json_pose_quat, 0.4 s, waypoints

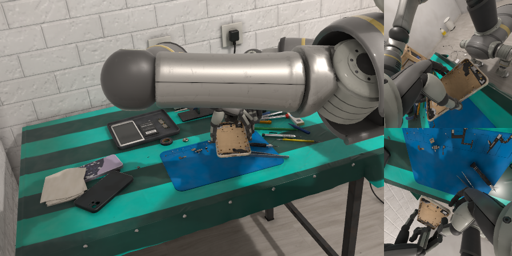R 581 227 123, -83 56 0, 0 0 -100, 18, tips 14 18 91, 14 61 91, 5 36 62, -8 34 54, -18 33 48. L 520 277 129, -1 -1 -100, 28 96 -1, 72, tips 12 4 104, 19 -81 105, 5 -82 105, -8 -36 47, -18 -35 42. Camera -275 594 636, 84 -24 -48, -32 -94 -10
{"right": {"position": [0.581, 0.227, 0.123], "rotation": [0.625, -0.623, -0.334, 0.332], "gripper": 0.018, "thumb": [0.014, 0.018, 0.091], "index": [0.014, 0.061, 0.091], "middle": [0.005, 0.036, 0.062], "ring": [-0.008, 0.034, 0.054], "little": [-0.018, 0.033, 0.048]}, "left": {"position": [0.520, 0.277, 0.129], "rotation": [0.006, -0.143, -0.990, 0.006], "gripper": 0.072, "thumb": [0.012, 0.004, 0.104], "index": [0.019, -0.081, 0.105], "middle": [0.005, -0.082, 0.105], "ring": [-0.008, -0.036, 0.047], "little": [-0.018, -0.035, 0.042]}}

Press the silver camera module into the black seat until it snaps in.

{"right": {"position": [0.595, 0.194, 0.134], "thumb": [0.014, 0.017, 0.091], "middle": [0.005, 0.036, 0.063], "ring": [-0.008, 0.034, 0.055], "little": [-0.018, 0.033, 0.049]}, "left": {"position": [0.536, 0.291, 0.124], "rotation": [0.006, -0.145, -0.989, 0.006], "gripper": 0.058, "thumb": [0.013, -0.027, 0.104], "index": [0.019, -0.062, 0.106], "middle": [0.005, -0.072, 0.105], "ring": [-0.008, -0.035, 0.047]}}
